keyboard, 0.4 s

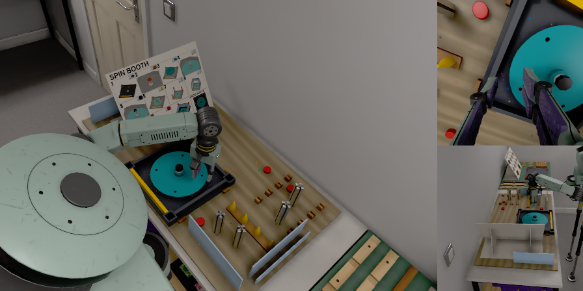R 31 899 681, -1 100 1, -90 -1 44, 36. Base. Camera 1023, 7 74 67, 100 -9 0

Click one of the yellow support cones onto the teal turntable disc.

> d67 f1 s51 q16
